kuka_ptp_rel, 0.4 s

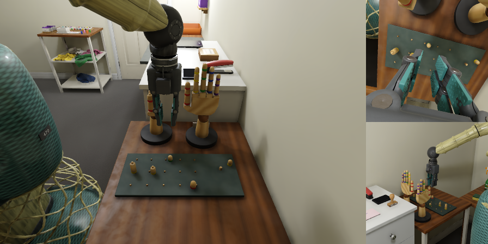R joints 156 17 33 110 -30 -61 134, 638 -75 202, 0 0 -100, 100 -4 0, 27. Torso joints 422. Base. Camera 674 -526 506, 2 81 -58, 100 -1 2

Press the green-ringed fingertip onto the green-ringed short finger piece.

PTP_REL {A1 -5.61, A2 -1.90, A3 -3.39, A4 4.07, A5 -4.21, A6 10.40, A7 2.24}
